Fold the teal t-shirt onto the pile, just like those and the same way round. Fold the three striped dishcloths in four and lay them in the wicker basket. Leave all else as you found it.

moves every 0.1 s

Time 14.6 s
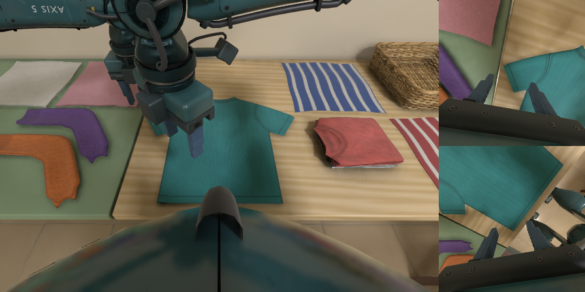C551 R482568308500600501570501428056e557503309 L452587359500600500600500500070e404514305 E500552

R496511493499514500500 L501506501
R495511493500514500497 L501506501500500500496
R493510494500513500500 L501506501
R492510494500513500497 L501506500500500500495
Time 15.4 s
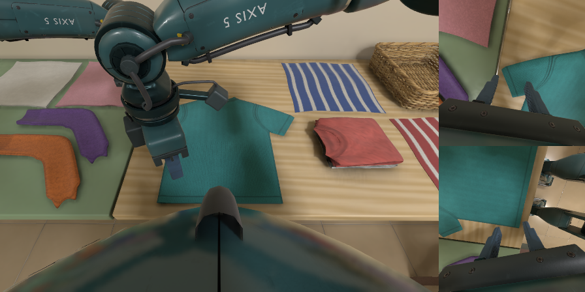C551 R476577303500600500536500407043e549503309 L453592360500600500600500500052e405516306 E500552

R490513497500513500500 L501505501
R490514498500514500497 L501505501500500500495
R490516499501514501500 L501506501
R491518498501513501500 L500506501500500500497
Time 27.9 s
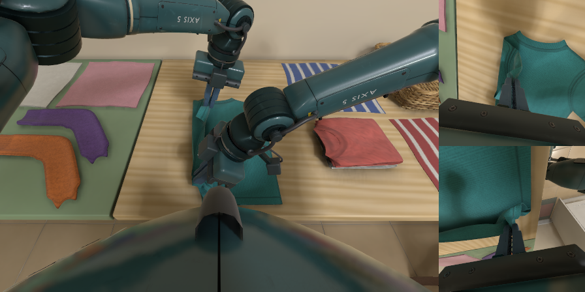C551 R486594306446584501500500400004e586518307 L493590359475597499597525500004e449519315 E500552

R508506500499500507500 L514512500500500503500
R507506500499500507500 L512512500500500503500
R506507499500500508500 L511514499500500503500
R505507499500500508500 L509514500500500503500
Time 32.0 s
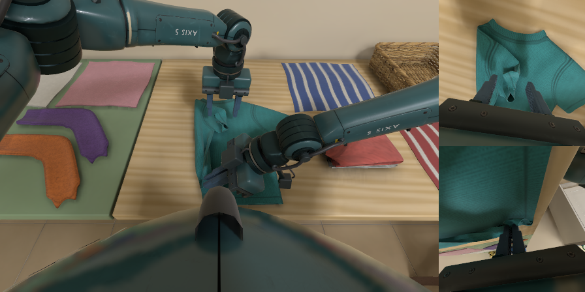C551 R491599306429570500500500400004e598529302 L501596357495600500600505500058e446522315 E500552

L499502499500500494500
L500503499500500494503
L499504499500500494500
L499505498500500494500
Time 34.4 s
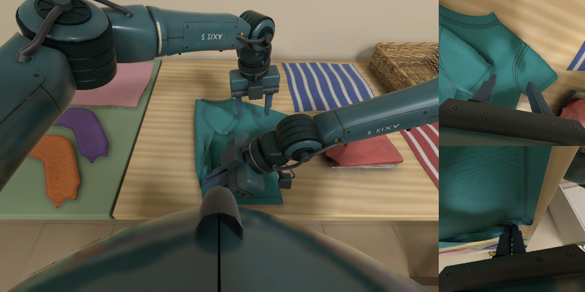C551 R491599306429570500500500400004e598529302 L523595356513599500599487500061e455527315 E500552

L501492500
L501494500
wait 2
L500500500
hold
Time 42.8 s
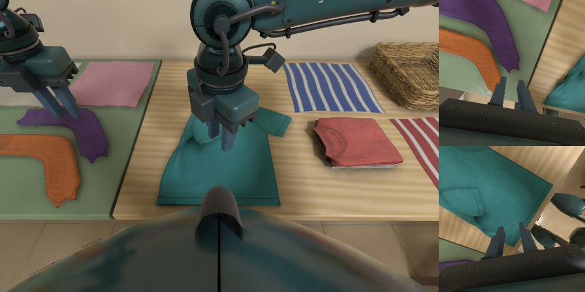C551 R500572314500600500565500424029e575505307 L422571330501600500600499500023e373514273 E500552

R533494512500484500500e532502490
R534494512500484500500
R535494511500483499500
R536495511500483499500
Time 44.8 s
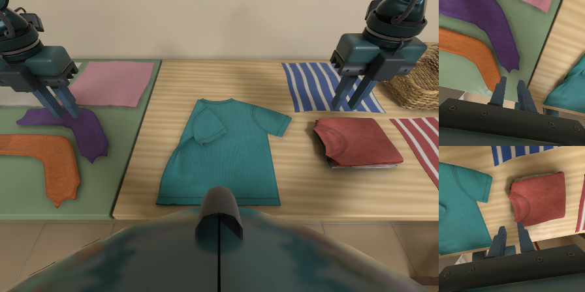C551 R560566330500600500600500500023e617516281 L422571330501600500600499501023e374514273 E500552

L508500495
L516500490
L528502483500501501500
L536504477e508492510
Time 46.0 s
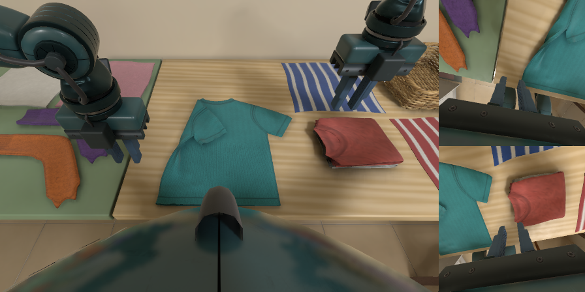C551 R560566330500600500600500500023e617516281 L457579306499600499600501500023e387507289 E500552

L523519484501501500500
L520523485
L518530486
L516534488
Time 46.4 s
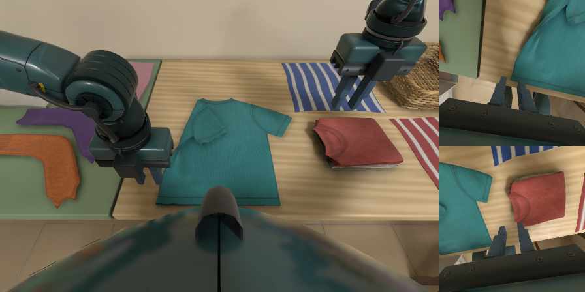C551 R560566330500600500600500500023e617516281 L466589300499600500600501499023e396508298 E500552

L511530491500500499500
L507521494
L503511497
L501503499
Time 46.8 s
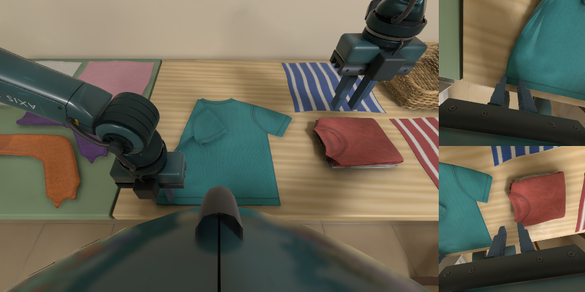C551 R560566330500600500600500500023e617516281 L469599296500600499600500499023e402513303 E500552

hold
hold
L500501500
L500504500
L500506500
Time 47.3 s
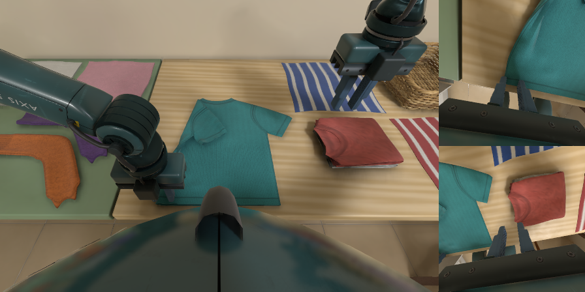C551 R560566330500600500600500500023e617516281 L469599296500600499600500499023e402513303 E500552

L500506501
L500505501
L500504500
L500503500
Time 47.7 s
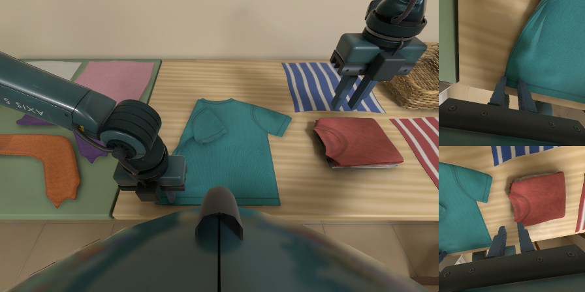C551 R560566330500600500600500500023e617516281 L469602297500600499600500499023e402515304 E500552

L500503500
L500503500
L500503500
R500500500
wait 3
L500503500500500500495
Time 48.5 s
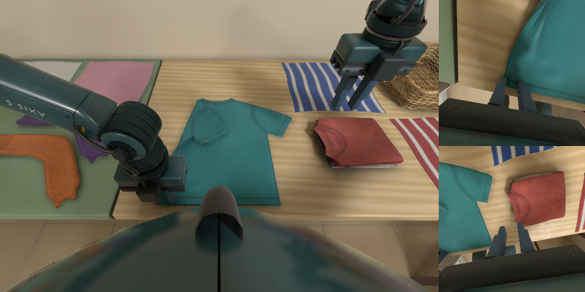C551 R560566330500600500600500500023e617516281 L469602297500600499600500499023e402515304 E500552

L502502500
L503502500500500501490
L503503500
L502503500500500500497
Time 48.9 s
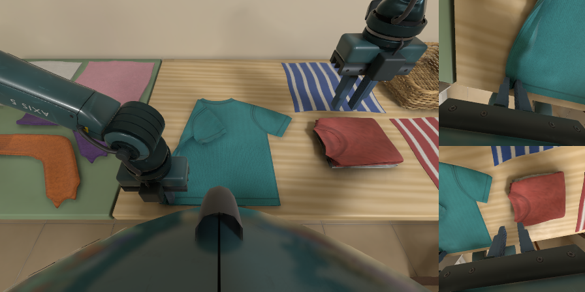C551 R560566330500600500600500500023e617516281 L470602297500600500600500499011e403515305 E500552

L502502500
L502502500500500500497
L503502500
L503502500
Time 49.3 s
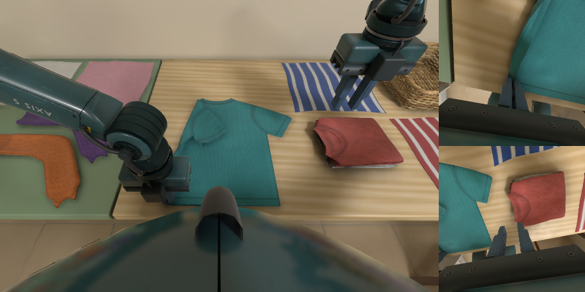C551 R560566330500600500600500500023e617516281 L471602297500600500600500499003e404515305 E500552

hold
hold
hold
hold
L501503500
hold
L500502500
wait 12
L500503500
hold
L500502500
hold
hold
hold
hold
hold
hold
hold
L500503500
hold
L500502500
hold
hold
hold
hold
hold
hold
hold
L500503500
hold
L500502500
hold
hold
hold
hold
hold
hold
L500503500
hold
L500502500
hold
hold
hold
hold
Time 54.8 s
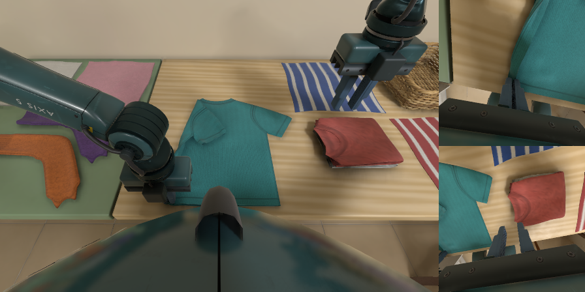C551 R560566330500600500600500500023e617516281 L472602297500600500600500499003e404515305 E500552

L501499500
L502497500
L503495500
L505492500
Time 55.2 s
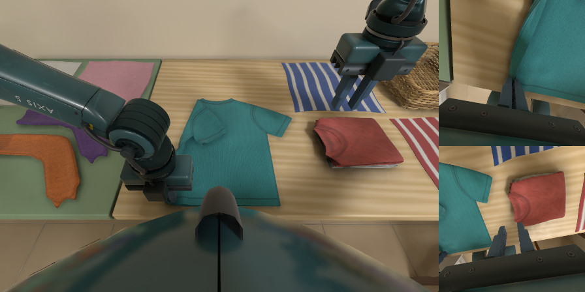C551 R560566330500600500600500500023e617516281 L473600297500600500600500499003e405515305 E500552

L507490500
L508490500
L509491500
L510493500
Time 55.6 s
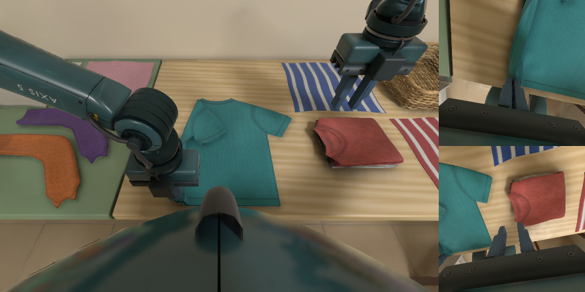C551 R560565330500600500600500500023e617516281 L476596297500600500600500499003e408512306 E500552

L511495500
L511496500500499500500
L511497500
L511499500
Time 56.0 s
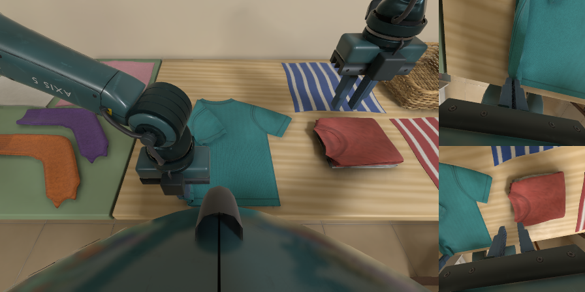C551 R560566330500600500600500500023e617516281 L481595297500600500600500500003e412511308 E500552

L511502500
L510503500
L509505500
L508506500
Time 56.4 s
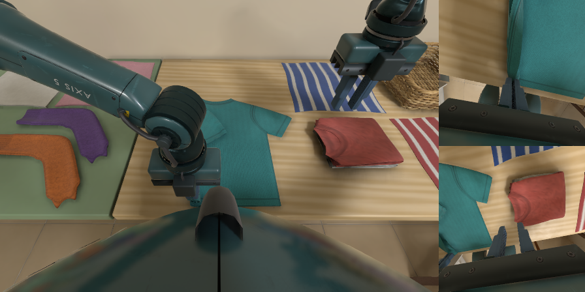C551 R560566330500600500600500500023e617516281 L485597296500600500600500500003e417512310 E500552

L507508500
L506508500
L503507500
L502505500
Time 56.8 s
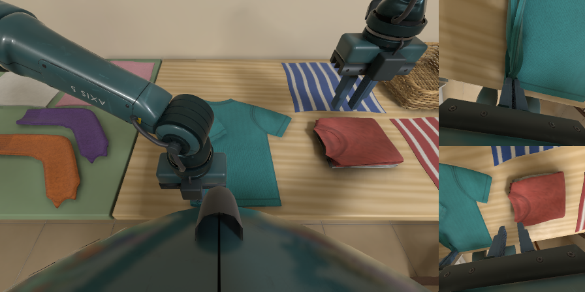C551 R560566330500600500600500500023e617516281 L487599297500600500600500500003e420514311 E500552

L501503500
hold
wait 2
L498499501
L495498502501500500500
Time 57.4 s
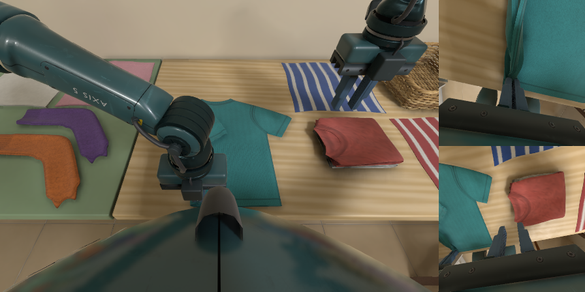C551 R560566330500600500600500500023e617516281 L487600297500600500600500500003e420515311 E500552

L493498502
L492499500e492496497
L492500500e492497497
L492501500e493498497
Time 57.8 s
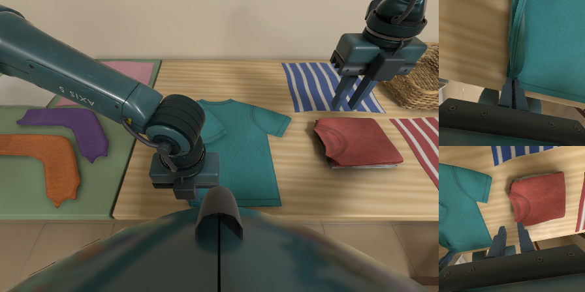C551 R560566330500600500600500500023e617516281 L484599297500600501600500500003e417514310 E500552

L495502500
L498502500500500500509
L501501500
L504501501500500500512
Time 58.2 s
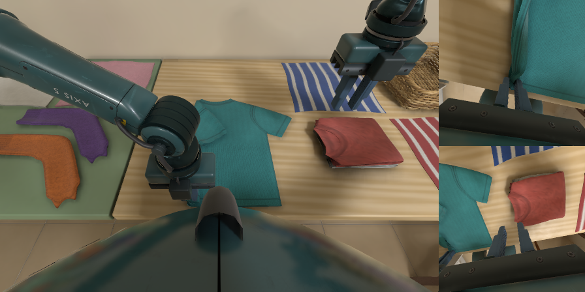C551 R560566330500600500600500500023e617516281 L482600297500600500600500500012e416514310 E500552

L505500501
L505500500500500500509
L505500500
L506501500
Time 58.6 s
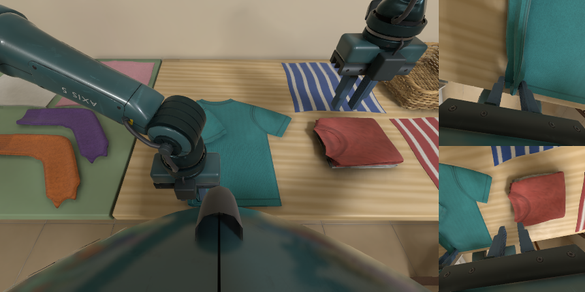C551 R560566330500600500600500500023e617516281 L485600297500600501600500500030e418514311 E500552

L507501501
L509500502
L510500501
L510500500
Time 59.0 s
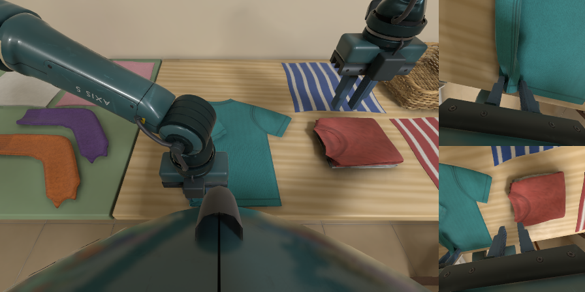C551 R560566330500600500600500500023e617516281 L488600298500600500600500500030e421515312 E500552

L511500500
L512500501
L512500500
L512500500
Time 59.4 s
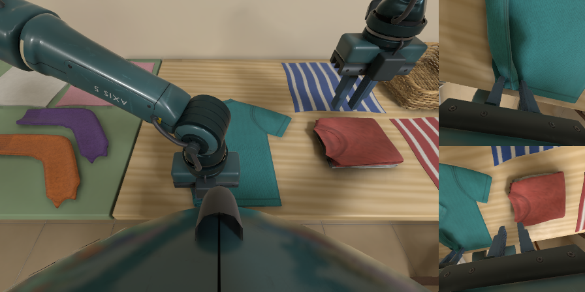C551 R560566330500600500600500500023e617516281 L493600298500600501600500500030e426515313 E500552

L512500500
L512500500
L512500500
L512500500
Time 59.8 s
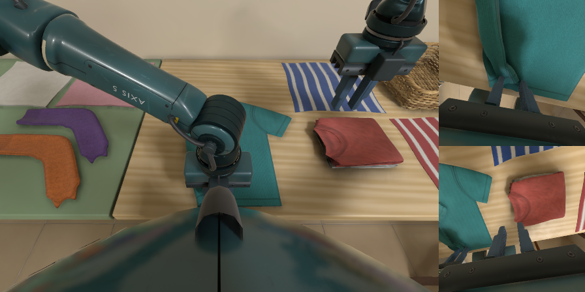C551 R560566330500600500600500500023e617516281 L498600298500600501600500500030e431516314 E500552

L511500500
L511498500
L511495500
L510491500
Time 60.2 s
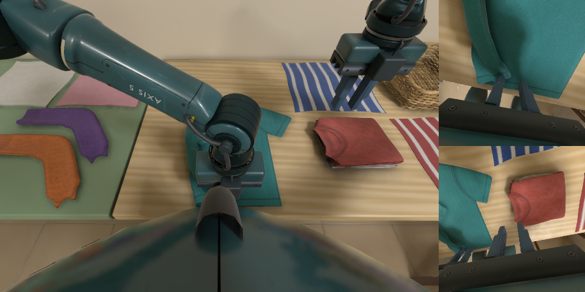C551 R560566330500600500600500500023e617516281 L503599298500600501600500500030e436516314 E500552

L507487500
L505484500
L504483500e501488497
L503484500
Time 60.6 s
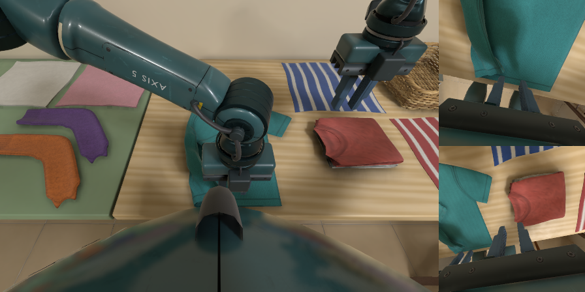C551 R560566330500600500600500500023e617516281 L505593298500600501600500500030e437512314 E500552

L502489500
hold
hold
hold
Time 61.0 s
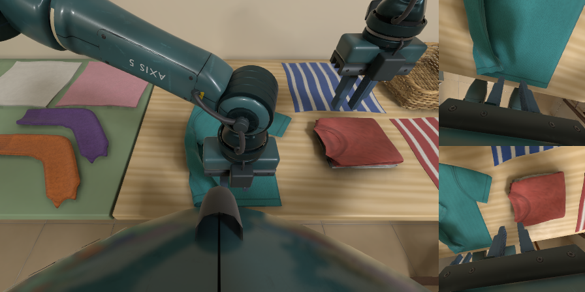C551 R560566330500600500600500500023e617516281 L506590298500600501600500500030e437511313 E500552

L497499505499499500500
L493498510499498500495
L489497517500498500500
L487497523500497500495
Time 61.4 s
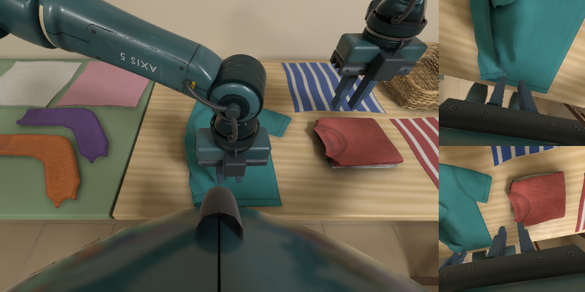C551 R560566330500600500600500500023e617516281 L503589303500600500600500502021e433511313 E500552

L485497527500496500500
L485497528500496500495
L485498528500496500500
L486499528499496500495
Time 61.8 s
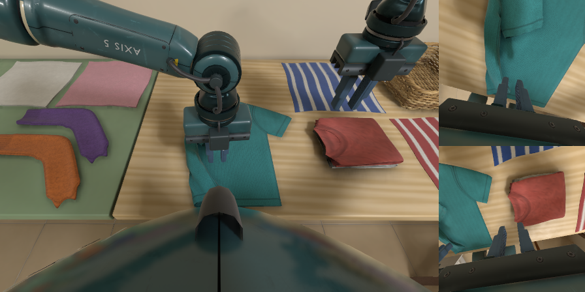C551 R560566330500600500600500500023e617516281 L497588315500600500600500509012e425512312 E500552

L486500528499496500500
L487500528500495500500
L488501530501495500500e495502499
L488502531500495501497e497503500
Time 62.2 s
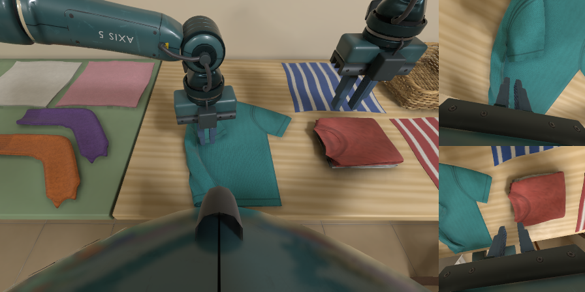C551 R560566330500600500600500500023e617516281 L492588328500600500599500515006e421514312 E500552

L489505533500495500500e499505501
L489509533500495500495
L490512531500495500500
L492514526500495500500
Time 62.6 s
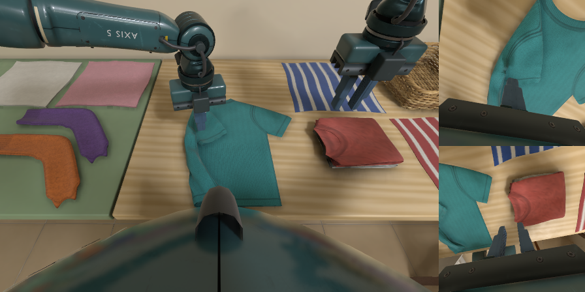C551 R560566330500600500600500500023e617516281 L487592342500600499597500523000e421517312 E500552

L494517519501496500500
L495519511
L497518506501499500500
L499514503
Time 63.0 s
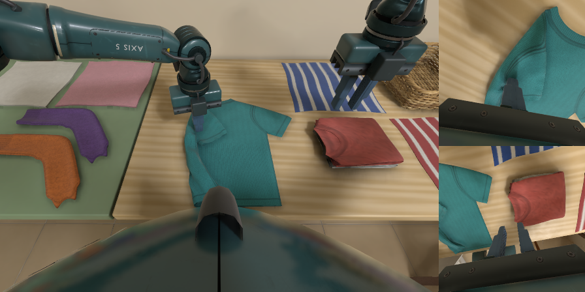C551 R560566330500600500600500500023e617516281 L486600346500600500597500526000e422522313 E500552

L500508500
L500503500500500500500
hold
L500500500
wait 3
L501500500
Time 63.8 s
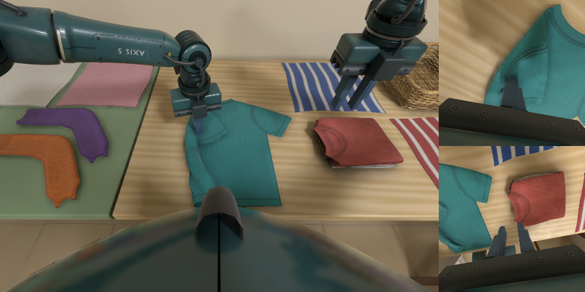C551 R560566330500600500600500500023e617516281 L486601346500600500597500526000e422523314 E500552

L503500501500501500500
L505500502500503500500
L506500502500503500500
L507500502500503500500
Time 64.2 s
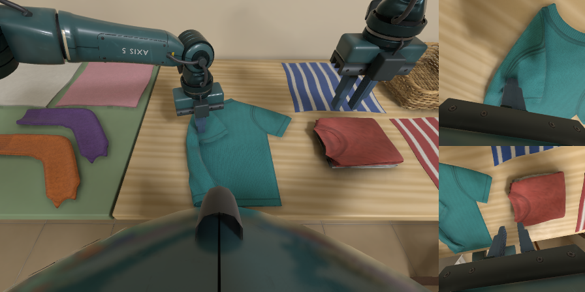C551 R560566330500600500600500500023e617516281 L487601347500600500597500523000e424524314 E500552

L507500501500504500500
L507500502500504500500
L507500502500503500500
L507500502500503500500
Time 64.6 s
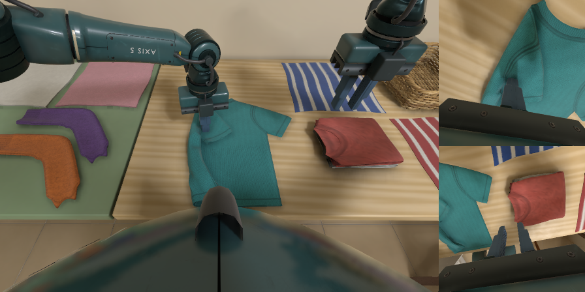C551 R560566330500600500600500500023e617516281 L490601348500600500598500518000e427524315 E500552

L507500502500503500500
L507500502500503500500
L507501501500504500500
L507501502500504500500
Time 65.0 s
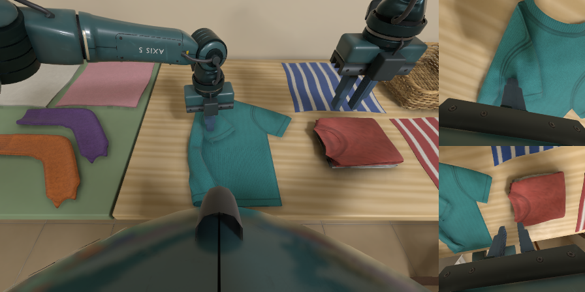C551 R560566330500600500600500500023e617516281 L493601348500600500599500513000e430525315 E500552

L506500502500503500500
L505500501500502500500
L504500501500502500500
hold
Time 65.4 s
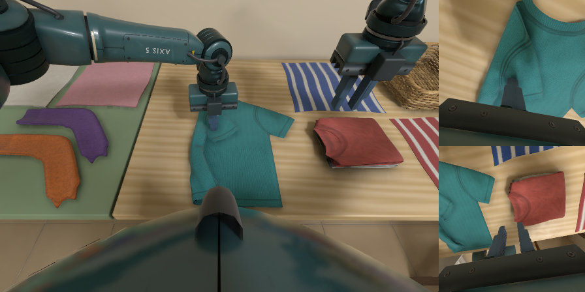C551 R560566330500600500600500500023e617516281 L495601349500600500600500509000e432526316 E500552

hold
hold
hold
L500498500500502500500
L500495500500503500510
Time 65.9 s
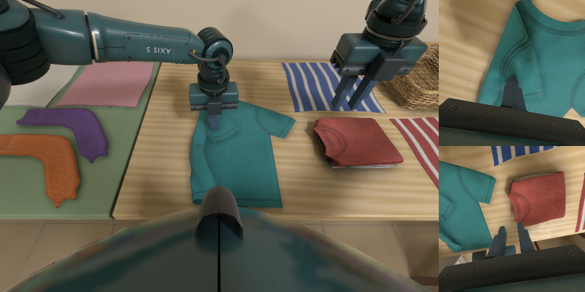C551 R560566330500600500600500500023e617516281 L496601349500600500600500507000e432526316 E500552

L501491499500505500508
L502489498500507500510
L502489498500510500500
L502490498500511500505
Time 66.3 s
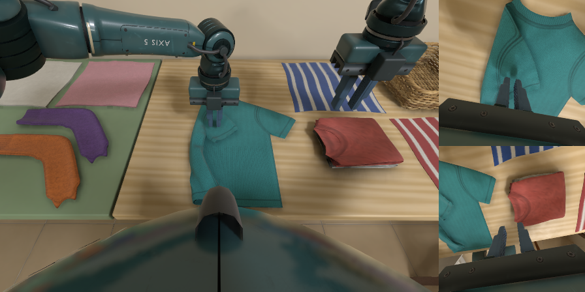C551 R560566330500600500600500500023e617516281 L496596348500600500600500495013e432524315 E500552

L503493498500511500500
L503496497500511500503
L504498497500511500500
L505499497500511500503
